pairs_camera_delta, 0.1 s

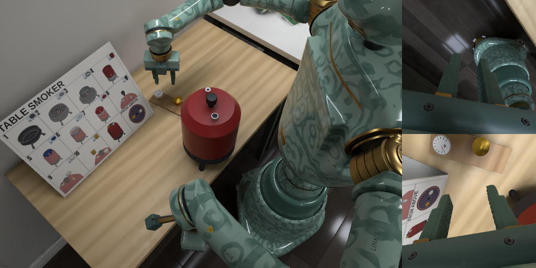R -127 -188 1077, -1 51 86, 100 2 0, 46. L -11 233 722, 0 52 85, 10 -85 52, 22. Base. Camera 1812, 1 -51 -86

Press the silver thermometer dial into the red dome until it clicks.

R: position x=-19 y=+0 z=+49 rotation rx=+0.0 ry=+0.4 rz=+1.5 | L: position x=+0 y=+0 z=+0 | base forward=+0 left=+0 turn_left=+0.0
